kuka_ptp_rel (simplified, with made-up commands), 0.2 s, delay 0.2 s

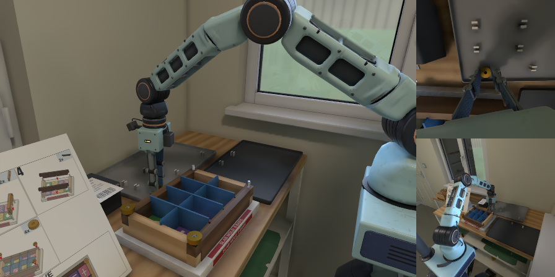R joints -20 53 -22 77 22 54 -22, 623 78 810, 0 1 -100, 28 -96 0, 27. Torso joints 302. Base. Camera 128 668 1237, 45 -82 -35, -87 -49 2

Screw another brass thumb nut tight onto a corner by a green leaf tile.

PTP_REL {A1 -0.24, A2 -4.35, A3 -0.46, A4 -0.31, A5 -1.71, A6 4.70, A7 -0.03}
GRIP(21.5)
